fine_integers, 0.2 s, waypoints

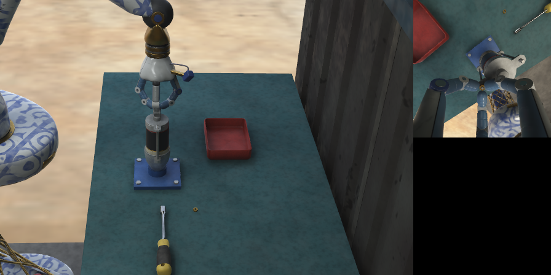R 477 165 179, 5 -10 -99, -65 -76 4, 12, tips 0 -14 132, 12 6 132, -13 7 133. Base. Camera 1089 -1169 1113, -28 77 -57, 93 36 4
47709,16542,17927,28769,-10545,1216,1229,0,-1418,13206,1224,606,13185,-1257,744,13276,0,0,0

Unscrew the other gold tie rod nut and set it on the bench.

47735,16452,17803,26995,-14771,1432,1254,0,-1420,13208,1226,703,13227,-1280,760,13293,7,4,-1
